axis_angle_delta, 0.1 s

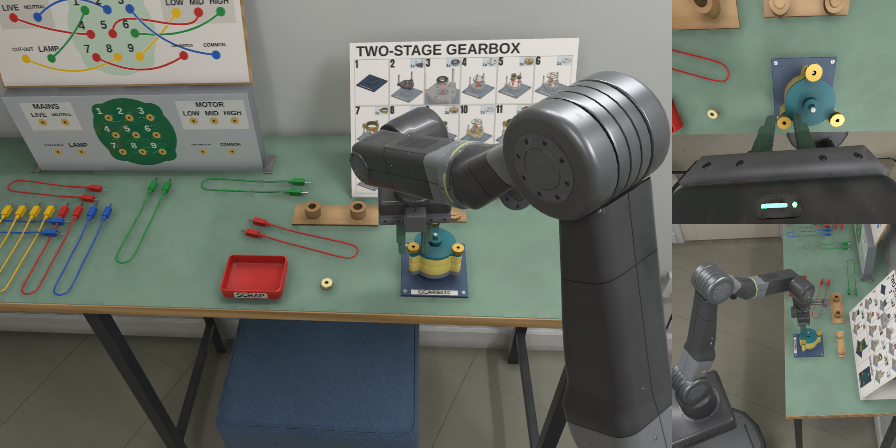R 554 81 91, 0 0 -100, -32 -95 0, 26. Base. Camera -88 352 861, 68 -15 -71, -29 -95 -8

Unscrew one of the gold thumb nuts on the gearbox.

position: 0.0 0.0 0.0; rotation: 0.00 0.00 -1.00 29.0
base: 0.0 0.0 0.0
